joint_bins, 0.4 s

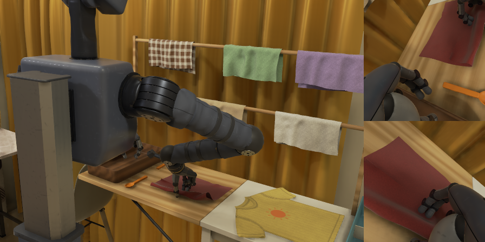R joints 59 38 -108 114 11 -77 107, 438 -124 16, 2 0 -100, 99 -12 2, 40, tips 15 19 124, 24 74 125, 7 74 125, -10 40 66, -21 39 59. L joints 74 54 -104 115 50 -36 31, 467 140 103, 0 0 -100, -69 72 0, 30, tips 15 -24 124, 24 -69 125, 7 -69 125, -10 -41 66, -22 -39 60. Torso joints 772. Base. Camera -715 -689 680, 86 43 -28, 46 -89 4

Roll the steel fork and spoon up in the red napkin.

128 128 128 128 128 128 128 80 128 136 127 128 123 127 128 124 127 128 129 127 128 129 128 128 128 128 128 128 128 128 80 128 128 128 128 128 128 128 128 128 128 128 128 128 128 128 128 128 128 128
